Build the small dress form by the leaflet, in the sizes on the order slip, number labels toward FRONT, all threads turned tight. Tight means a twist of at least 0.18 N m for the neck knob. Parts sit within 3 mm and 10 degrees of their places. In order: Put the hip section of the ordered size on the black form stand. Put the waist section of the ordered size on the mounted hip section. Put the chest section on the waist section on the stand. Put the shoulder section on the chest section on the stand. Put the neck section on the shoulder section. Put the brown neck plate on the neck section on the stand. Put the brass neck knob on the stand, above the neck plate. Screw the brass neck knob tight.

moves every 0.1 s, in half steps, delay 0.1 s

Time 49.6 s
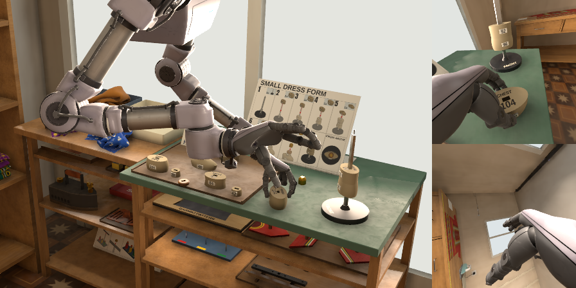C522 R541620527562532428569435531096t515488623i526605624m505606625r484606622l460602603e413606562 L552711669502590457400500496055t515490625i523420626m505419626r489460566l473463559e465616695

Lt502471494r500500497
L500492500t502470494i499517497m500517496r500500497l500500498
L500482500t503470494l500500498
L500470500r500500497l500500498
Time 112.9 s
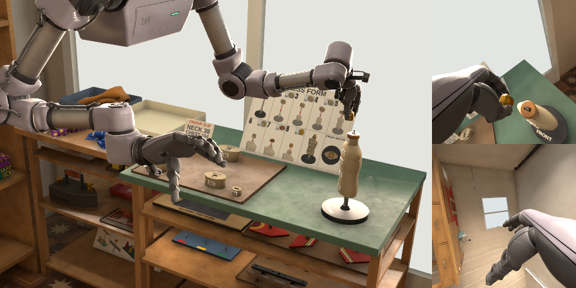C522 R490620506541532415575435512096t515488623i526605624m505606625r484606622l460602603e375606573 L601640662500600500448501415019t515470624i522435625m505437624r488457555l472460551e515617671

L511512464500498500500
L507514478t501486496m500507497
L503514492500500500500
L502514499
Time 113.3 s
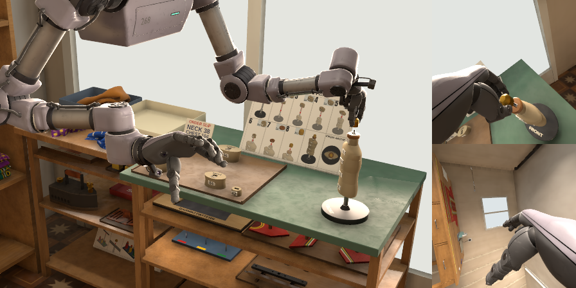C522 R490620506541532415575435512096t515488623i526605624m505606625r484606622l460602603e375606573 L603643656500600501449501414019t515470624i522435625m505437624r488457555l472460551e517618662

L500510500
L500510500
L500510500
L500510500
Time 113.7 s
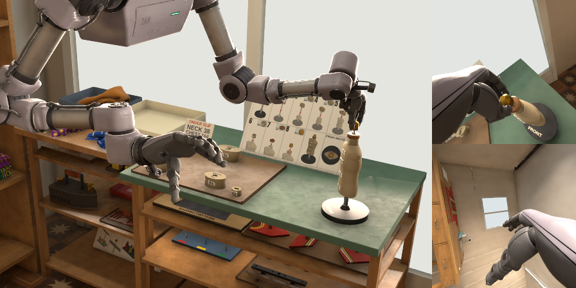C522 R490620506541532415575435512096t515488623i526605624m505606625r484606622l460602603e375606573 L603645655500600500448501414019t515470624i522435625m505437624r488457555l472460551e516618662

L498510501
L497514500
L497516500
L497516500
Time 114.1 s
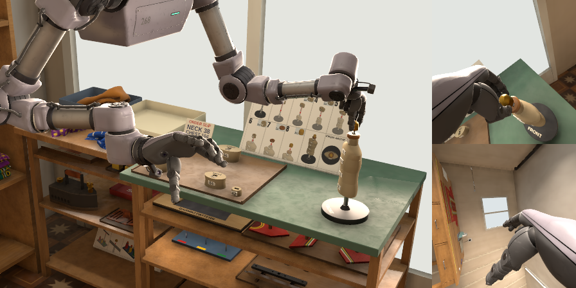C522 R490620506541532415575435512096t515488623i526605624m505606625r484606622l460602603e375606573 L603646656501600501449501414019t514471624i522436625m505438623r488457555l472460551e516618662

L499512498
hold
L497502500
hold
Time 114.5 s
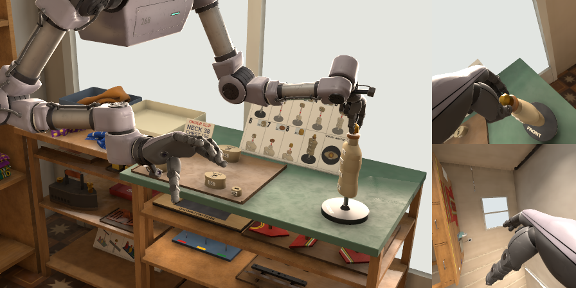C522 R490620506541532415575435512096t515488623i526605624m505606625r484606622l460602603e375606573 L604648655501600500448501414019t514470624i522435625m505438623r488457555l472460551e515618662

L498500501500504500500
L498500501500522500500
L497500500500546500500
L497500503500576500500
L497502503500602500500
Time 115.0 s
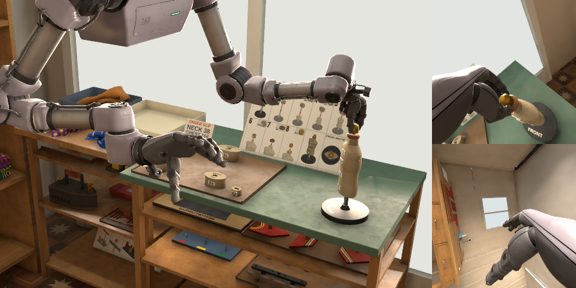C522 R490620506541532415575435512096t515488623i526605624m505606625r484606622l460602603e375606573 L604648655501600500436501423019t515470624i522435625m505438624r488457555l472460551e513619665

L498500501500614500500
L498500501500616500500
L498500501500614500500
L497498500498618501500
